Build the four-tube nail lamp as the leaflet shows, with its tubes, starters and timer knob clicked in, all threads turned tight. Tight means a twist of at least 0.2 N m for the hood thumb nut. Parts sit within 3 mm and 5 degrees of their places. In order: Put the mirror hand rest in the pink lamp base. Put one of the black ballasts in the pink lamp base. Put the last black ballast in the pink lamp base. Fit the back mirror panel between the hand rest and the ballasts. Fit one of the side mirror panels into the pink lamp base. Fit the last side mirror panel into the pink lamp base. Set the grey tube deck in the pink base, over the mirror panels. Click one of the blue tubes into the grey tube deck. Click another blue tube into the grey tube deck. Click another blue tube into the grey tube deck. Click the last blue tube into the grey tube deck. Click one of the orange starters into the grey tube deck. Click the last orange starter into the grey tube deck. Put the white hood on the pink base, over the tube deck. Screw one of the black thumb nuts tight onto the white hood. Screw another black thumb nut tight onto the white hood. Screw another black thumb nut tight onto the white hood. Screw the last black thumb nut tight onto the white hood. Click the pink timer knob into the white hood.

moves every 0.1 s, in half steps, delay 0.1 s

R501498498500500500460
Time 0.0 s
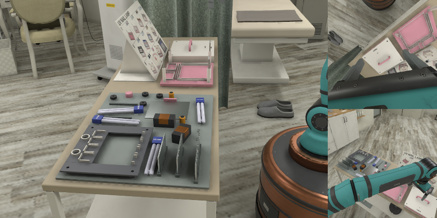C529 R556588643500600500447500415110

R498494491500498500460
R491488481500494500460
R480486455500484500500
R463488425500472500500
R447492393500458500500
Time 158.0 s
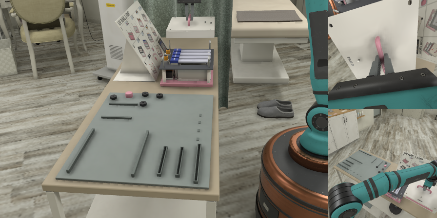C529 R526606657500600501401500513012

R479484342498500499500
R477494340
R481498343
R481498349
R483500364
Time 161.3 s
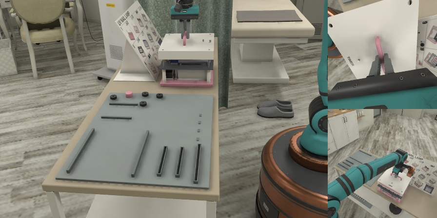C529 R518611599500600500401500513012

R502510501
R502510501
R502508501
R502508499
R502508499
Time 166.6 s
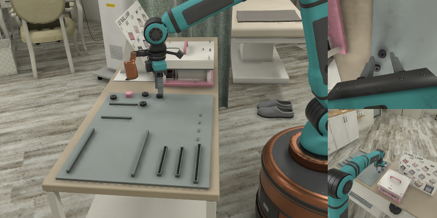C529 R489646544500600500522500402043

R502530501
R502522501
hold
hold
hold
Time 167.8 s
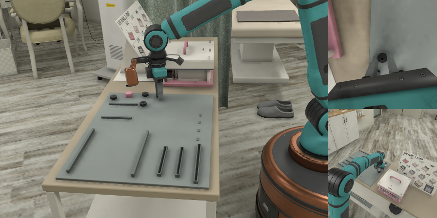C529 R489651544501600500522500402025

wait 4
R503484503
R503466505
R504434509
R505406518500494500500
R507384540502470501500
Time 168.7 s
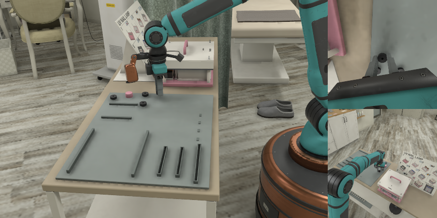C529 R489646545500600500522500402025

R511374563502444501500
R513384585500422500500
R516404596500412500500
R518430605500408500500
R519450607500408500500
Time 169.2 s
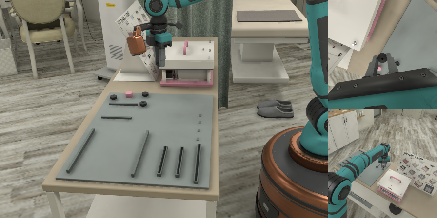C529 R491621559500600500561500421025

R518472609500408500500
R518484609502406501500
R518494611502406501500
R518496611502406499500
R517498613502406499500
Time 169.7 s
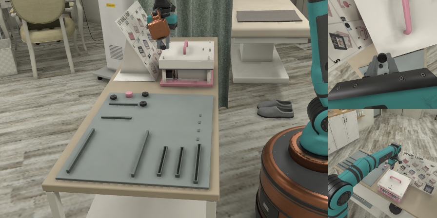C529 R495615583499600499598500482025

R517498613502406501500
R519500616502410501500
R518500618502414501500
R517500613502424501500
R516502604502434501500
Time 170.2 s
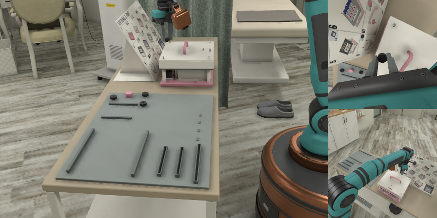C529 R498615609500600499586501551025

R515508585502452499500
R512514566502466499500
R508518538502482499500
R504516516
R501510502
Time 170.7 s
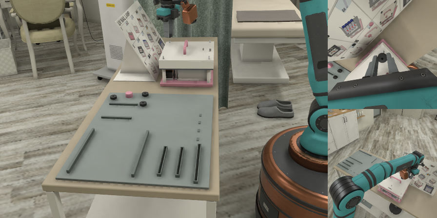C529 R501617627500600499561500579025

hold
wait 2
R502498499
R502500499
R502502499
R502504499
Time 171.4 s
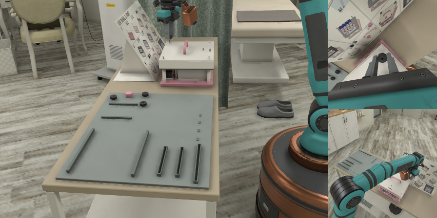C529 R501619627500600500561500579025

R502508499
R502510499
R502510501
R502510501
R502510501
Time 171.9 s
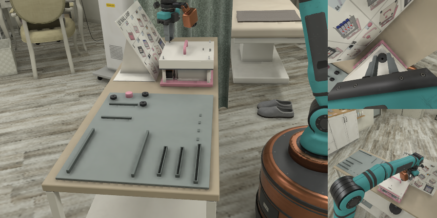C529 R501621627500600500561500579025

hold
R502502501
hold
hold
R502500501500524500500
R502500501500550500500
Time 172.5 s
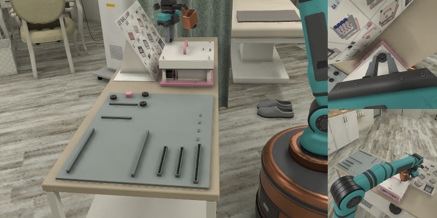C529 R501623627500600500561500579024

R502500501500584500500
R502500501500608500500
R502500501500624500500
R502500501500628500500
R504500501500630500500
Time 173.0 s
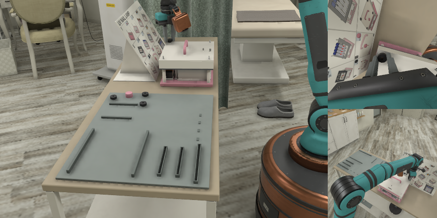C529 R501623627500600500596500527024

R504500501500630500500
R504500501500630500500
R504500501500628500500
R504500501500628500500
R504500501500630500500
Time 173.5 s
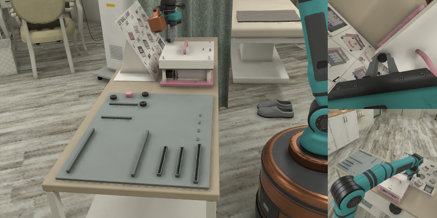C529 R501623627500600500574500433024

R504500501500630500500
R504500499500630500500
R504500499500630500500
R504500499500630500500
R504500499500630500500
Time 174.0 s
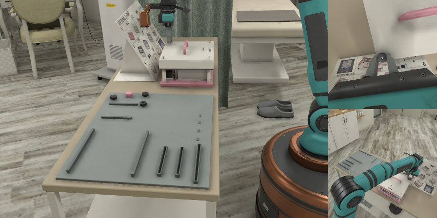C529 R501623627500600500483500402024

R504500499500628500500
R504500499500628500500
R504500499498628499500
R504500499498630499500
R504500499498630499500
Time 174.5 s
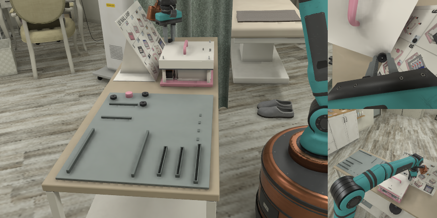C529 R501623628499600500408500462024

R504500499498630499500
R502500499498630499500
R502500499498630499500
R502500499498628499500
R502500499498628499500
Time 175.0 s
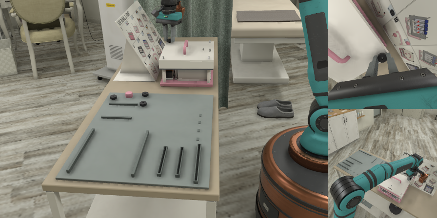C529 R501623628500600500419499559024

R502500499498630499500
R502500499498630499500
R502500499498622499500
R502500499498584499500
R502498499498542499500
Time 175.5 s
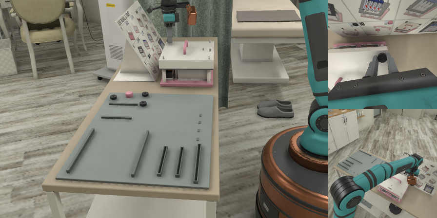C529 R501623627500600501505499600024

hold
hold
hold
R502498501498488499511
R502498501500472500500
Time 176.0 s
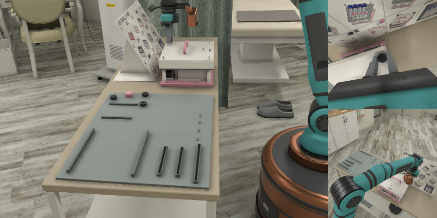C529 R501623627500600500523500597024

R502498501500434500500
R502496499499400502500
R502496499500376500500
R502496499500370500500
R501498498500368500500
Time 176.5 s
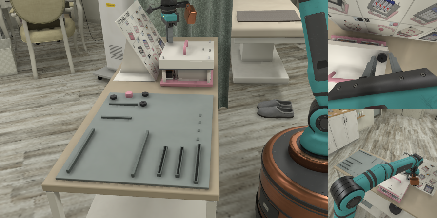C529 R501623627500600500469500595035

R500498500500368500500
R502498501499368502500
R502496501501368502500
R502496499501368502500
R502498499502368501500
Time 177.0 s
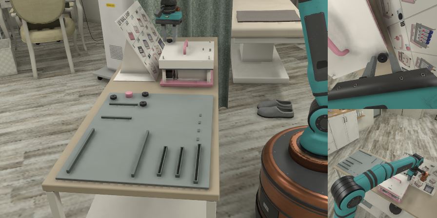C529 R501623627500600499402500521035

R502498499500368500500
R502498501500368500500
R502496501499370502500
R502498501499370502500
R502498499499370502500
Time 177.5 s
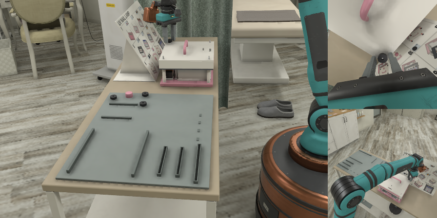C529 R501623627500600500432500427035

R502498499500368500500
R502496499500368500500
R502496501500368500500
R502498501500368500500
R502498501500368500500
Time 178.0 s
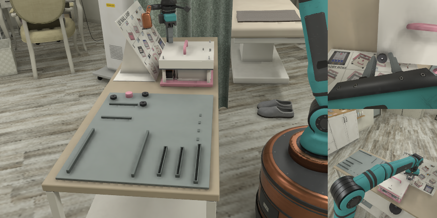C529 R501623627500600500528500404035

R502498499500368500500
R502496501500370500500
R502498501500370500500
R500498500500368500500
R501498498500368500500
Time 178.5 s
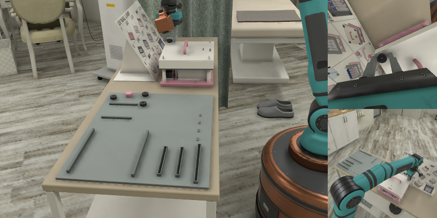C529 R501623627500600500597500475035

R502496499500376500500
R502496499500414500500
hold
hold
R502498501
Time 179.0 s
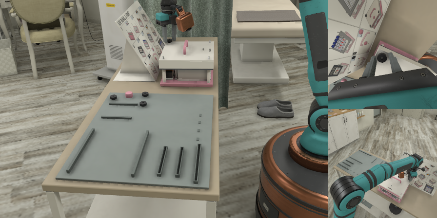C529 R501623627500600500585500552035

hold
R502498501500502500465
R502498499500512500500
R502498499500528500500
R502498499500566500500
R502498501500600500500
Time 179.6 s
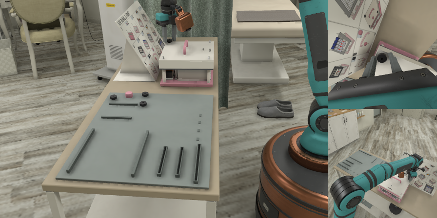C529 R501623627500600500589500546035

R500498500500624500500
R500498500500630500500
R502498501500632500500
R502498501500632500500
R502498499500632500500
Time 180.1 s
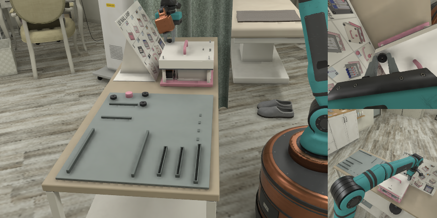C529 R501623627500600500591500459026

R502498499499630502500
R504498499499630502500
R504498499500632500500
R504498499500632500500
R504498499500632500500
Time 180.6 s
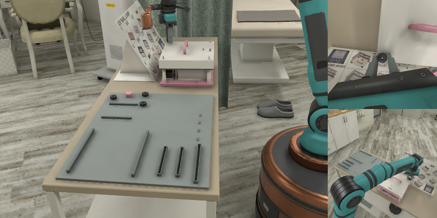C529 R501623627500600500512500401026

R504498499500632500500
R504498499498632499500
R502498499498632499500
R502498499498632499500
R502498499500632500500
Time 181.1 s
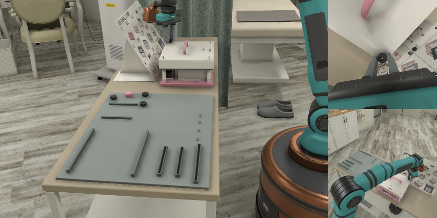C529 R501623628500600500420500440026

R502498499500632500500
R502498499500630500500
R502498499500630500500
R502498499500632500500
R502498499500632500500
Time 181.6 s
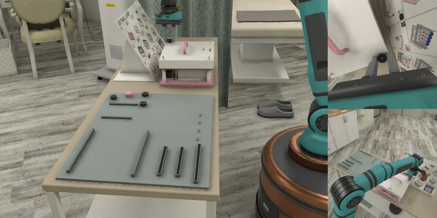C529 R501623628500600500407500538026

R502498499498632499500
R502498499498632499500
R502498499498632499500
R502498499498624499500
R502498499498586499500
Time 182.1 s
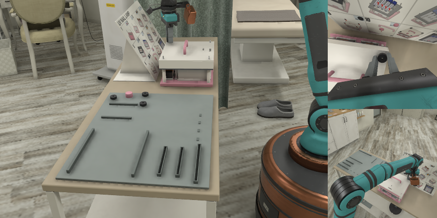C529 R501623627500600500486500599026

hold
hold
hold
hold
R502498499500488500510
R502498499500472500509
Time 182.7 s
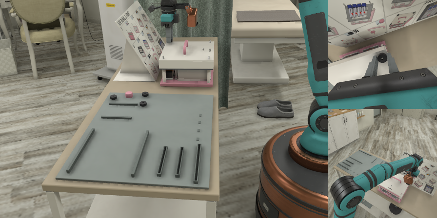C529 R501623627500600500523500597026

R501496498500434500500
R500496500500400500500
R502496501500376500500
R502498501500368500500
R502498499500368500500
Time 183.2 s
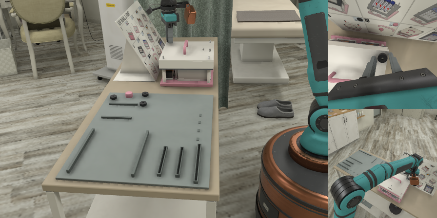C529 R501623627500600500469500595035

R502498499499368502500
R502498499499368502500
R502496501499368502500
R502498501502368501500
R502498501502368501500
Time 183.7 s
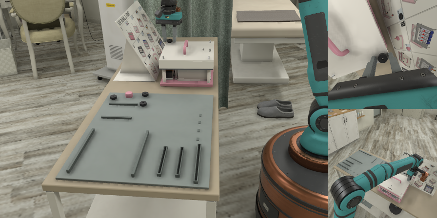C529 R501623627500600499402500521035

R502498499501368502500
R502496499499368502500
R502496499499368502500
R502498501500368500500
R502498501500368500500
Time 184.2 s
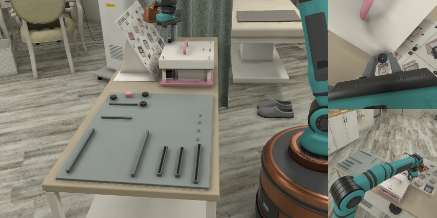C529 R501623627500600500432500426035

R502498501500368500500
R502496501500368500500
R501496498499368502500
R501498498500368500500
R502498499500368500500
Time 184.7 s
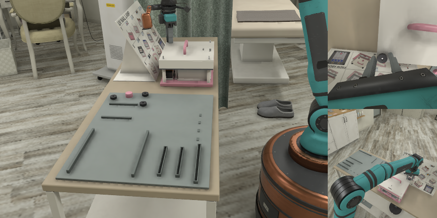C529 R501623627500600500530500404035

R502498501500368500500
R502496501500368500500
R502498501500368500500
R502498501500374500500
R502498501500414500500
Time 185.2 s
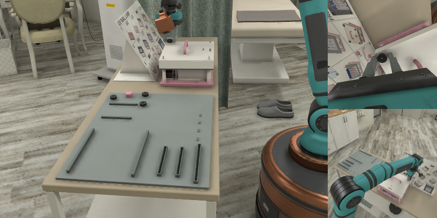C529 R501623627500600500597500477035

R502496499500458500500
hold
R502498499
hold
R500498500500502500465
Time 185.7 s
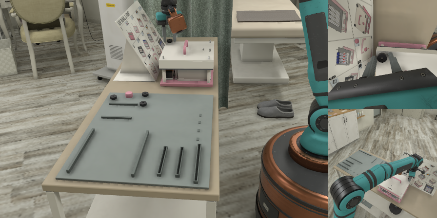C529 R501623627500600500599500516035

R500496500500512500500
R502496501500528500500
R502496501500566500500
R502496501500602500500
R502498499500626500500
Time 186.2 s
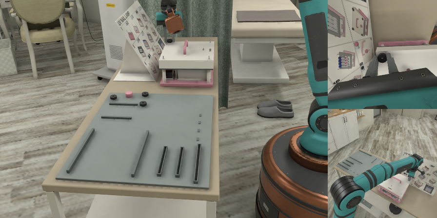C529 R501623627500600500600500499024

R502498499500630500500
R502498499498632499500
R502498499498632499500
R502498499498632499500
R502498499500632500500
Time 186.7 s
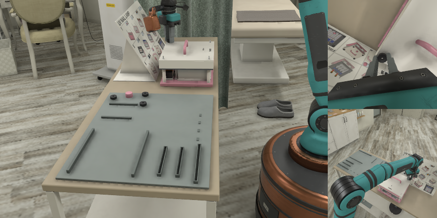C529 R501623627500600500552500414024

R502498499500632500500
R502498499500632500500
R502498499500632500500
R502498499498632499500
R502498499498634499500
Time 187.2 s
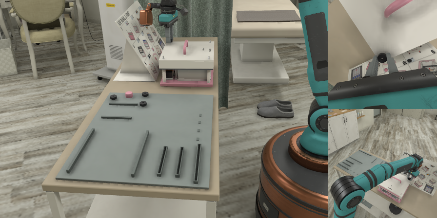C529 R501623628500600500452500412024

R502498499498634499500
R502498499500632500500
R502498499500632500500
R502498499500632500500
R502498499500632500500
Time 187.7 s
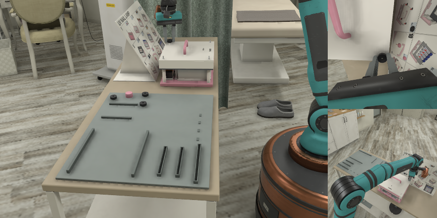C529 R501623628500600500400500497024

R502498499500632500500
R502498499498632499500
R502498499498632499500
R501498498498632499500
R501498498500632500500
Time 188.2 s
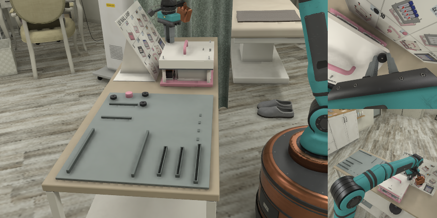C529 R501623628500600500447500585024

R501498498500626500500
R501498498499586502500
R501498498499542502500
hold
hold
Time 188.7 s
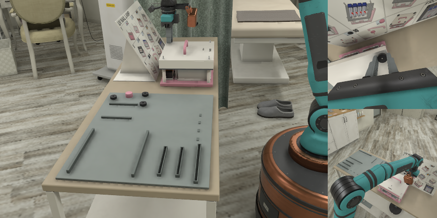C529 R501623627500600500523500597024

hold
R502498499500488500511
R502498499500472500500
R502498501500438500500
R502496501499406502500
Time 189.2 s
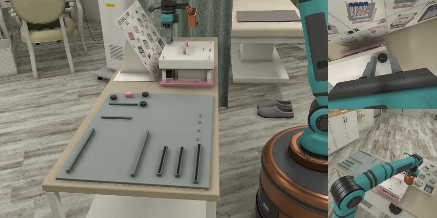C529 R501623627500600500517500598035

R502496501499386502500
R502496499500380500500
R502498499502378501500
R501498498502378501500
R500498500501378502500
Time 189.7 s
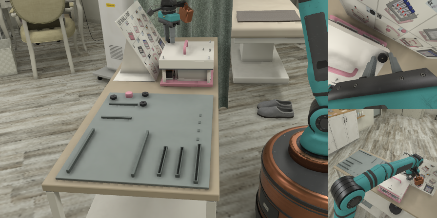C529 R501623627500600500439501579035

R502496501500380500500
R502498501500380500500
R502498499500378500500
R502498499499378502500
R502496499499378502500
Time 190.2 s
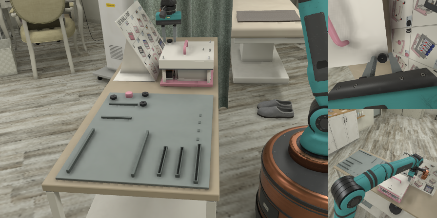C529 R501623627501600500400501496035

R502496501499380502500
R502498501501380502500
R502498501502380501500
R502498499500378500500
R502496499500378500500
